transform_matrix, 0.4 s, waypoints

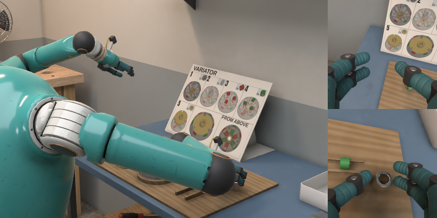R 608 -221 45, 78 -17 -60, 1 -96 28, 29, tips 0 -23 145, 12 23 147, -12 23 147. L 558 286 291, 80 19 -56, 23 -97 0, 33, tips 0 26 145, 12 -25 147, -12 -25 147. Base. Camera -402 -1140 674, 60 75 -29, 78 -62 0
right matrix: 0.622 0.012 0.783 0.608 0.230 -0.958 -0.169 -0.221 0.749 0.285 -0.599 0.045; gripper: 0.029; thumb: 0.000 -0.023 0.145; index: 0.012 0.023 0.147; middle: -0.012 0.023 0.147
left matrix: 0.548 0.232 0.803 0.558 0.133 -0.973 0.190 0.286 0.826 0.002 -0.564 0.291; gripper: 0.033; thumb: 0.000 0.026 0.145; index: 0.012 -0.025 0.147; middle: -0.012 -0.025 0.147
base: 0.000 0.000 0.000

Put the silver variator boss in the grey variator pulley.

right matrix: 0.624 0.012 0.782 0.608 0.230 -0.959 -0.168 -0.221 0.747 0.284 -0.601 0.044; gripper: 0.019; thumb: 0.000 -0.016 0.146; index: 0.012 0.017 0.147; middle: -0.012 0.017 0.147
left matrix: 0.548 0.232 0.804 0.558 0.133 -0.973 0.190 0.285 0.826 0.003 -0.564 0.292
